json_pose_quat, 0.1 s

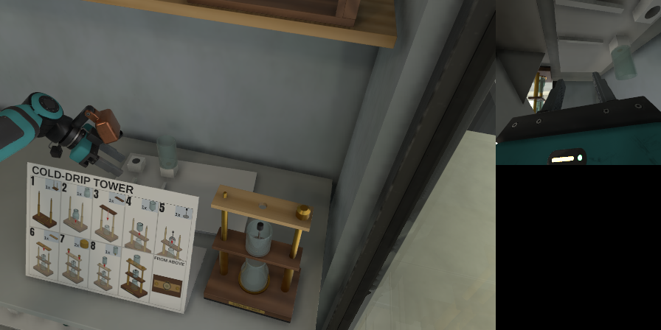R 706 -40 965, 25 -64 -72, 88 46 -10, 52. Camera 96 -566 1691, 70 19 -69, 31 -95 5
{"arm": {"position": [0.706, -0.040, 0.965], "rotation": [0.292, 0.466, 0.803, -0.230], "gripper": 0.052}}

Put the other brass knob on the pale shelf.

{"arm": {"position": [0.714, 0.011, 0.919], "rotation": [0.342, 0.484, 0.767, -0.246]}}
